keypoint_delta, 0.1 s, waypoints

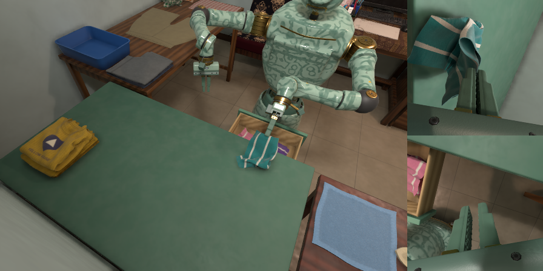R 34 651 831, 4 97 -26, -100 4 -2, 10. L 285 674 581, -37 64 -67, -31 -77 -56, 2. Base. Camera 1541, 3 77 64, 100 -3 0

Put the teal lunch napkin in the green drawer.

R500500499500500500500500500 L501500500500503502497496497 B499500500
